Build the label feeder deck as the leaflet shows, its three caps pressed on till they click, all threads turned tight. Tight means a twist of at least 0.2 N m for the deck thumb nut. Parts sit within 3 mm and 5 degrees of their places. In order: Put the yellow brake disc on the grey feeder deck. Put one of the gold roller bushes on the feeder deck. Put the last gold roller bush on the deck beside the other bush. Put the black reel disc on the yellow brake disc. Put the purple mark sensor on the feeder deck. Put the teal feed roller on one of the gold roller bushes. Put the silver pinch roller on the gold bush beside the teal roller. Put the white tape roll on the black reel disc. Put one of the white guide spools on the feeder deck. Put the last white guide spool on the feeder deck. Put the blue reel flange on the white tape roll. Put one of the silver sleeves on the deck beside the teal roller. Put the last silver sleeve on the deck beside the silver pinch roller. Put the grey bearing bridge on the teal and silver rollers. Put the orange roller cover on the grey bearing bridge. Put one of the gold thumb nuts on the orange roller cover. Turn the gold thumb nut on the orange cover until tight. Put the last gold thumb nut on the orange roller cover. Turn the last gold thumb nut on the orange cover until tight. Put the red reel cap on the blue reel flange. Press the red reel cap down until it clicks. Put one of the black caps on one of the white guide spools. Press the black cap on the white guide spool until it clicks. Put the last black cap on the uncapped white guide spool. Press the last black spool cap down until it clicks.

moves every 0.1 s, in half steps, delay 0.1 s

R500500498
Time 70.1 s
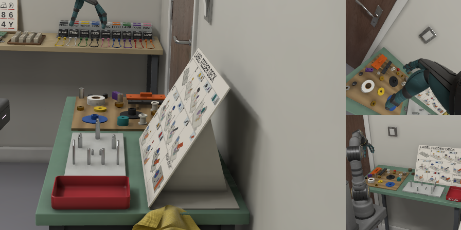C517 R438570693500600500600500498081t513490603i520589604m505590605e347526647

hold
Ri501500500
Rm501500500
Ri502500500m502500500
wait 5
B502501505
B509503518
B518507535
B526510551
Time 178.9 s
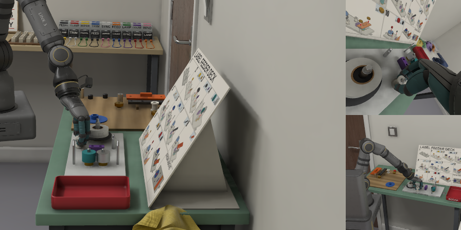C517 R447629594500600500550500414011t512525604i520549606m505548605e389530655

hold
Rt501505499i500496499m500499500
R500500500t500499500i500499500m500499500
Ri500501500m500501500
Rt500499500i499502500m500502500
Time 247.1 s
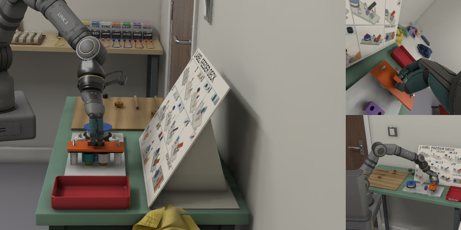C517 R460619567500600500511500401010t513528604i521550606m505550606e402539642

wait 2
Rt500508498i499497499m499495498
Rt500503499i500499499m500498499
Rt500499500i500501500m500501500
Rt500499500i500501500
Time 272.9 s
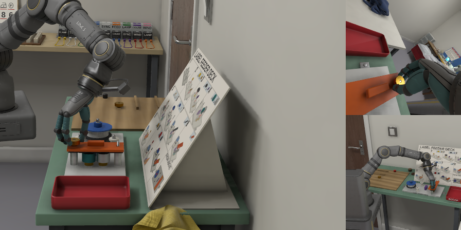C517 R448618566500600500424500435023t515522605i521556606m505557606e417551644

Rt498495500i499508499
Ri500505500
Rt498499500i500501500m501502500
R500498500500480500500
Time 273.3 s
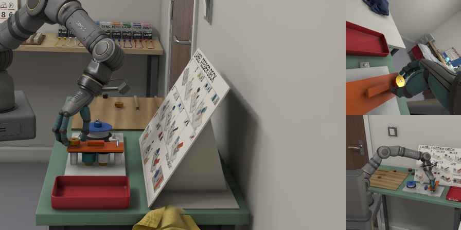C517 R448619567500600500424500435035t514516605i520564605m505563605e417551644

R500498500500442500500
R500498500500408500500
R500498502500388500500
R500500502500382500500
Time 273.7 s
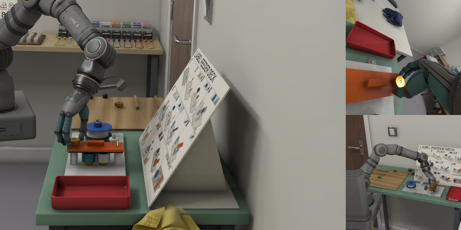C517 R448618566500600501450501414035t513516605i520563605m506563605e413545646

R501500502500380500500
R501500502498400500500
R502496500498438500500
hold
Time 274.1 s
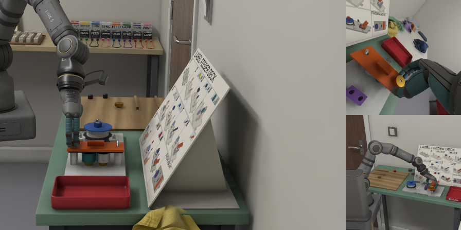C517 R447619567500600500512500401035t513516605i520563605m506563605e401536648

hold
hold
hold
Rt500505500i500495500m500494500
hold
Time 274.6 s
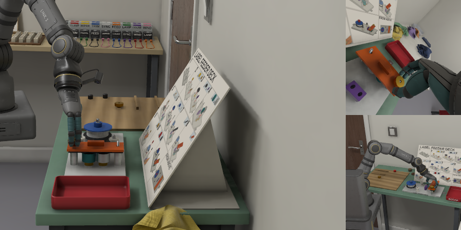C517 R448618566500600500518500402035t513516605i520563605m506563606e398535647

Rt500505500i500495500m500494500
Rt499504500i500495500m500494500
Rt499504500i500495500m500494500
Rt500499500i500495500m500497500
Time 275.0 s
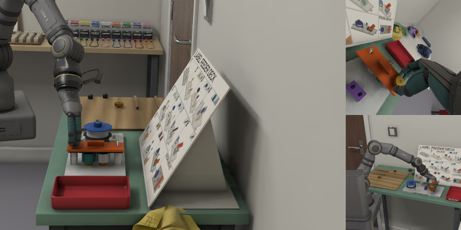C517 R448618566500600500518500402023t513521605i520557605m506556606e398535647

Rt500506498i500498499m500496498
R501502502t502520493i499492497m499490495
Rt503532487i498486495m499485493
Rt504534485i497484494m499483492
Ri497483494m499483492
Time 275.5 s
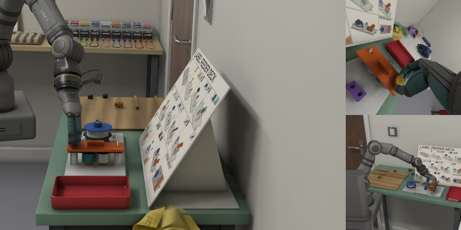C517 R448618567500600500518500402018t512524604i520555605m505554605e398535647

R502500500500498500500m499482492
Rt506532485
hold
hold
hold
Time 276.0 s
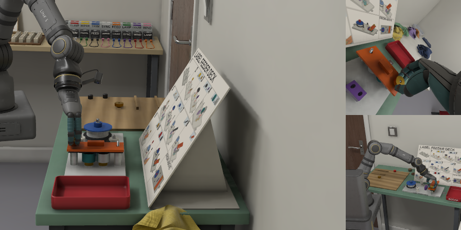C517 R448618567500600500519500402018t511524604i520554605m504554605e398535647

R500500500500508500500
R500500500500522500500
R500500500500536500500
R502500500500544500500e526512504
R500500500500546500500
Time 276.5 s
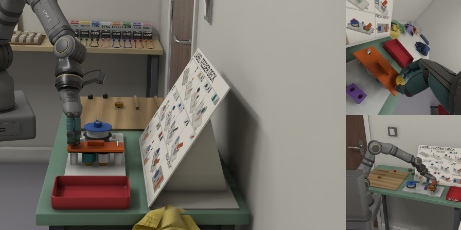C517 R448618567500600500512500401018t511524604i520554605m505554605e400536648

R500500502500546500500t509533484m500482491
R500500502500546500500
R500500502500546500500t513533484
R500500502500546500500
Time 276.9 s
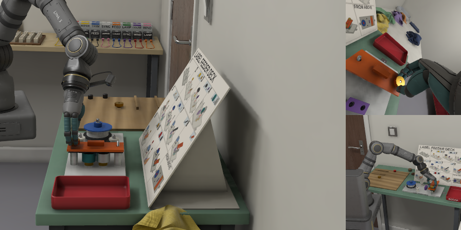C517 R448618566500600500483500401017t506525603i521553605m508555606e405538648

R500500502500546500500t516532484m495480490
R500500502500546500500
R496500501502546500500m494478489
R495500503502546500500
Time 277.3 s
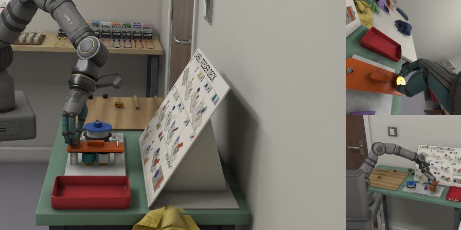C517 R448618566501600500459500409017t509525604i521552605m510556606e410542648

R495500503502548500500
R495500503500548500500t514533484
R497500503500548500500
R495500505500538500500
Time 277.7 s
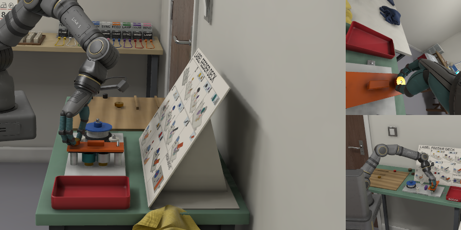C517 R448618566501600500436500423017t510525604i521552605m510556606e414547646

R495500505502524500500t514533483m494477488
R495500505502512500500
hold
Rt513533483m500479490
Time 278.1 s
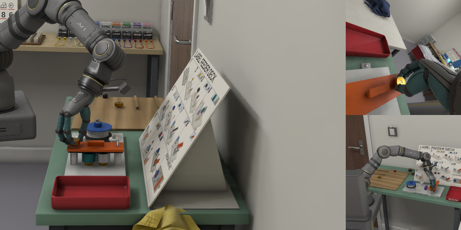C517 R448618566500600500425500434017t512524604i521552605m504556606e417550644

Rt512533483m502483492
Rt509526489i497489496m501487494
Rt502509497i498495498m499495498
Rt499499500i499499500m499500500
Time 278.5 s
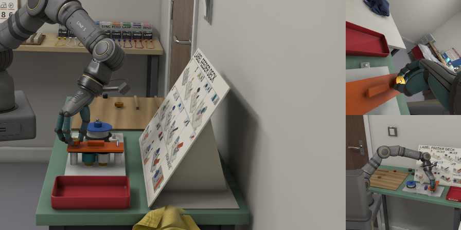C517 R448618566500600500424500434017t514524604i522553605m503554605e417550644

R498498501t499499500i499500500m499501500
Rt500498500i499501500m499502500
Rt500499500i500502500m499503500
Rt500495500i500505500m500506500
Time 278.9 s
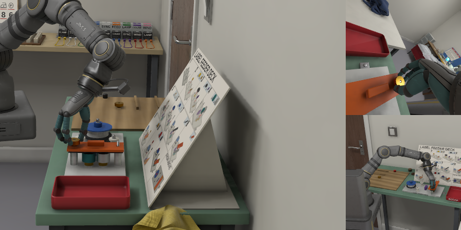C517 R448618566500600500424500435022t513521604i522556605m502556605e417551644

Rt500489500i500512500m502511500
Ri498511500m503508500
Rt500494500i498506500m503505500
hold
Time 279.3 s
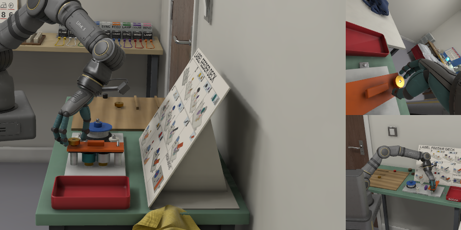C517 R448618567500600500424500435041t513512604i521566605m503566605e417551644

Rm501501500
R502496500
R501476502t500501500
R502456509500498500500
R503446538500488500500
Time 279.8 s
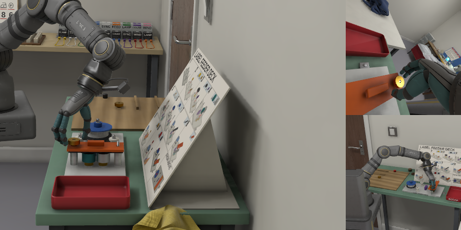C517 R448618567500600500424500435043t512511604i520567605m505567605e417550644

R510452572500476500500
R514470606500464500500
R518490625500458500500
R517506636500454500500
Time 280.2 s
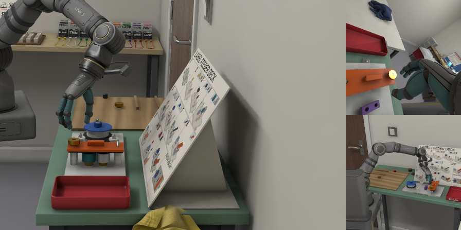C517 R449610576501600500432500427042t512512604i520567605m505567605e412542651

R518512640500454502500
R518514642500454502500
R520516642501454502500
R520516640502452500500
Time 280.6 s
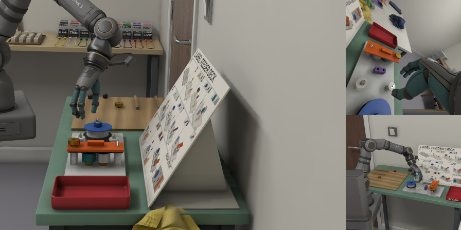C517 R452611599500600499453500412042t512512604i520567605m505567605e400533662

R520516640502452500500
R520514640502452500500
R518514642502452500500
R518514640500454500500
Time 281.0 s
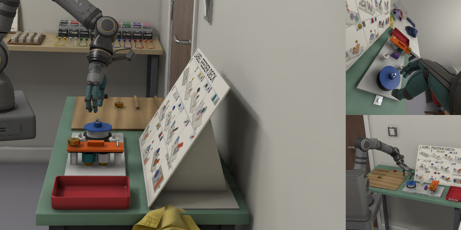C517 R455614623500600500480500402042t512512604i520567605m505567605e391529666

R518516640500454500500
R520516640500454500500
R520516640502452500500
R520514642502452500500
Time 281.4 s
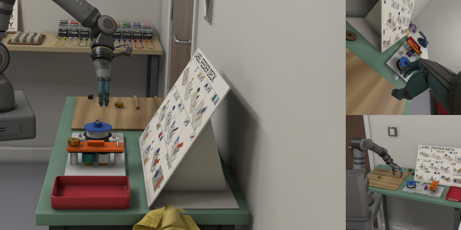C517 R458616647500600499507499400042t512512604i520567605m505567605e387528669

R520514640502452500500
R518516640502452500500
R519518636502454500500
R518522625502458500500
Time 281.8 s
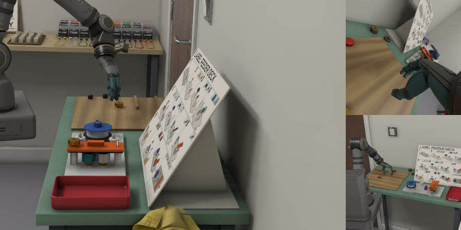C517 R461619670500600500534500406042t512512604i520567605m505567605e387529673

R515528610500462500500
R511538583500472500500
R508542553500482500500
R504532526
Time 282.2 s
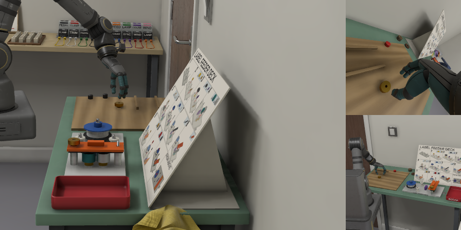C517 R463623690500600500555500416042t512512604i520567605m505567605e391531679

R502516509502496500500
hold
R500500498
hold
